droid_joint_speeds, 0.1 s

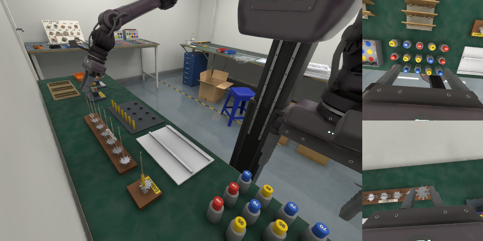R joints 29 76 -50 83 -36 -9 -94, 544 -502 151, 53 -1 -85, -1 -100 0, 35. L joints 100 56 -116 116 -72 -3 149, 406 238 216, 0 0 -100, 0 -100 0, 110. Torso joints 873. Base. Camera 673 229 430, -57 -61 -54, -75 65 6

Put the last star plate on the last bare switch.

[-0.06, -0.16, -0.06, -0.18, 0.15, 0.00, -0.12, 0.80, 0.00, 0.00, 0.00, 0.00, 0.00, 0.00, 0.00, 0.00, 0.000, 0.000, 0.000, 0.00]
